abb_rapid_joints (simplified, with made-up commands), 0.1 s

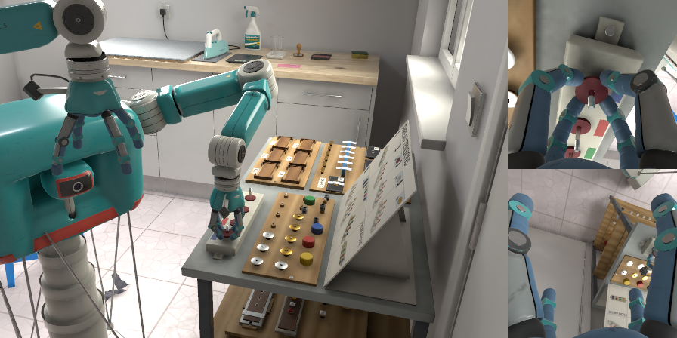R joints 142 42 -101 72 139 -99 -35, 438 -88 1156, 0 0 -100, 0 100 0, 126, tips 0 -73 123, 72 0 123, 0 72 123, -72 0 123. L joints 103 69 -98 121 -80 70 -26, 404 233 841, -1 0 -100, -8 -100 1, 26, tips 0 19 123, 20 0 123, 0 -20 123, -19 0 123. Torso joints 321. Base. Camera 1072 -431 1450, -60 68 -42, 75 67 2
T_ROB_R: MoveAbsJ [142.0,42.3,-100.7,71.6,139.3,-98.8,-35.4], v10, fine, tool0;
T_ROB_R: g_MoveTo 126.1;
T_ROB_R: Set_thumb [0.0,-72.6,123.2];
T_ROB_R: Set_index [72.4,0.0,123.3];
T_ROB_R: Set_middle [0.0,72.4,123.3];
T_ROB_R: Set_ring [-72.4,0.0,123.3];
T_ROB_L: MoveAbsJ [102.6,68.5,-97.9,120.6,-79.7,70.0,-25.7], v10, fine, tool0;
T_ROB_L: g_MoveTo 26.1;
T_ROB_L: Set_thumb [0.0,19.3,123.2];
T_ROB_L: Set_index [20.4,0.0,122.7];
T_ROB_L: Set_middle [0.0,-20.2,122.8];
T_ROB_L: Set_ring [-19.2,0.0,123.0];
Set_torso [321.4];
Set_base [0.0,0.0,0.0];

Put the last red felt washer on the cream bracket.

T_ROB_L: MoveAbsJ [102.2,68.4,-98.0,120.6,-80.3,69.7,-25.4], v40, fine, tool0;
T_ROB_L: g_MoveTo 11.4;
T_ROB_L: Set_thumb [0.0,15.3,121.6];
T_ROB_L: Set_index [15.8,0.0,121.2];
T_ROB_L: Set_middle [0.0,-14.3,120.7];
T_ROB_L: Set_ring [-14.2,0.0,120.9];
